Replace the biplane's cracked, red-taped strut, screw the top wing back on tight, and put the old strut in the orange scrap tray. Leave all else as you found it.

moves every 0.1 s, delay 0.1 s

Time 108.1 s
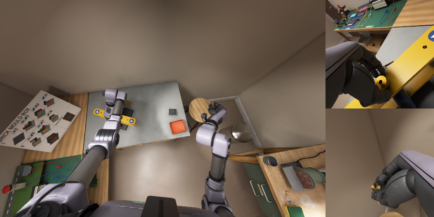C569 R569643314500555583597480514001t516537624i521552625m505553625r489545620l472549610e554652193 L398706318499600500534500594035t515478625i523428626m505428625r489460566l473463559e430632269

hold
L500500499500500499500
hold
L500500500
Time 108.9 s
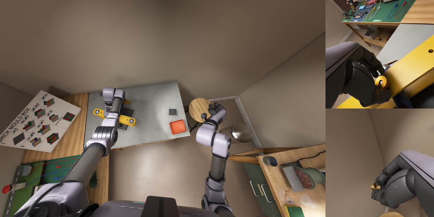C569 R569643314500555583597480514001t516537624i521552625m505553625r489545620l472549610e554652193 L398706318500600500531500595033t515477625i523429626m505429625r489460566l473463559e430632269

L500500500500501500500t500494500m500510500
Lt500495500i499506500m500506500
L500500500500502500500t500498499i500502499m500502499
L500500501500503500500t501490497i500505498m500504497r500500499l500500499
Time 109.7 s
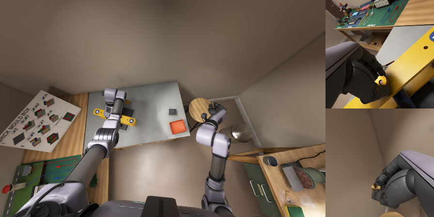C569 R569643314500555583597480514001t515537624i521552625m505553625r489545620l472549610e554652193 L399706318501600500551500586017t516469624i522437625m505436625r489460563l473463557e432637263

L501500500501555501500t500487496i499507498l500500498
L501500500501559501500t500485496m500509497r500500497l500500498
L501500500500558501500t501483495i499508498l500499498
L500500500500557500500t501482494m500510496r500499497l500499498
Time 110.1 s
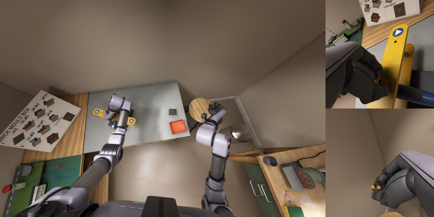C569 R569643314500555583597480514001t515537624i521552625m505553625r489545620l472549610e554652193 L399706318500600500597500522017t515470624i522438625m505436625r489460559l473463554e434648241

L500500499501559500500
L500500499501557500500i499508497l500499499
L500500499501559500500r500499499l500499499
L499500499501558500500
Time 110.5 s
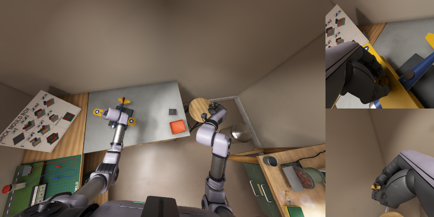C569 R569643314500555583597480514001t515537624i521552625m505553625r489545620l472549610e554652193 L400706318500600499580500440017t516469624i522438625m505436625r488459557l473461552e425651220

L499500499501558499500
L499500499500558499500r500499499l500499499
L499500500500557499500
L498500500500556499500
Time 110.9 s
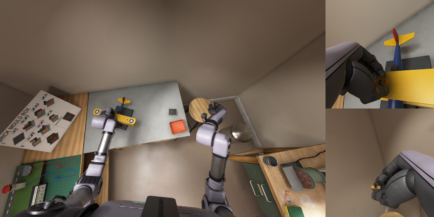C569 R569643314499555583597480514001t515537624i521552625m505553625r489545620l472549610e554652193 L400706318499600499508499400017t516469624i522438625m505436625r488458556l472460551e406646214

L498500500500556499500
L498500500500555499500
L498500500499555498500
L498500500499557498500
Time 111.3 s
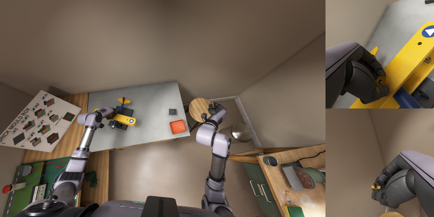C569 R569643314500555583597480514001t515537624i521552625m505553625r489545620l472549610e554652193 L400706317498600500432499427017t516469624i522438625m505437625r488458556l472460551e393638226

L498499501499557498500
L498500501499558499500t499482494m500509497
L498500501499555499500
L499499501499548500500
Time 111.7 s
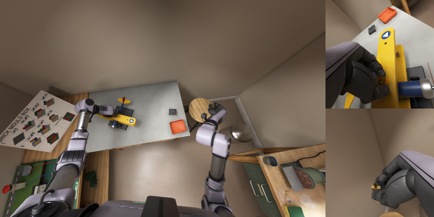C569 R569643314500555583597480514001t515537624i521552625m505553625r489545620l472549610e554652193 L399706317499600501400499504017t516469624i522437625m505436625r488458556l472460551e401634252

L500499501499539500500
L500499501499530500500
L500499501499518500500
L501499501
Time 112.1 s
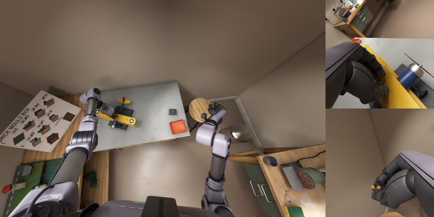C569 R569643314500555583597480514001t515537624i521552625m505553625r489545620l472549610e554652193 L398706317500600501415500553017t515469624i522438625m505436625r488458556l472460551e410628266

hold
hold
Lt499489497i500505499m500507497r500499500
Lt500495499i500503500m500503499
L501500501499499500500t500499500i500500499m500501500r500501500
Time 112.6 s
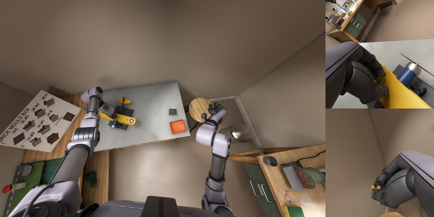C569 R569643314500555583597480514001t515537624i521552625m505553625r489545620l472549610e554652193 L399706317500600500417500556018t515470624i522437625m505436625r488457556l472460551e411628267

L501500501500498500500t500500499i500499500m500499500r500501500
L501500501500497500500
L500500500500491500500t499500500i500499500m500499500
L500500501500482500500t500501500i500499500m500498500
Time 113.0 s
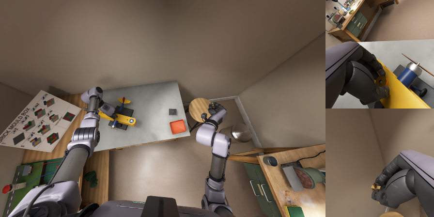C569 R569643314500555583597480514001t515537624i521552625m505553625r489545620l472549610e554652193 L399706317500600500415500553021t515472624i522436625m505434626r488458556l472460551e409629266

L500501500500466500500t500504500i500495500m500494500r500500501l500500501
L500500500500452500500t500506500i501493500r500501505l500501504
L500500498500446500500i501493500r500502506l500501504
L501500499501444499500i500497500r500502506l500501505
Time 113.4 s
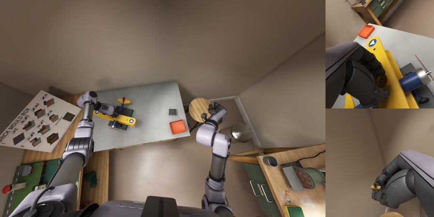C569 R569643314499555583597480514001t515537624i521552625m505553625r489545620l472549610e554652193 L399706318499600499400499500032t515476624i523429625m505429626r488459559l472461553e398635246

L502500499501444499500r500501505l500501504
L501500500501444499500i500501500r500500504l500501504
L501500500502446499500
L501500500502446500500
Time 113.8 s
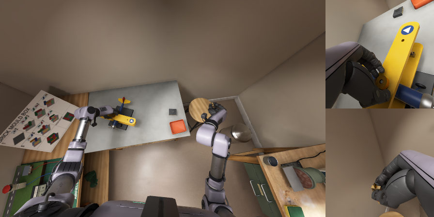C569 R569643314500555583597480514001t515537624i521552625m505553625r489545620l472549610e554652193 L399706318500600499433499426034t515478624i523428625m505428626r489460565l473462559e394639222

L501501501501446500500
L501500502501444500500
L500500501501444501500
L500501501500444502500
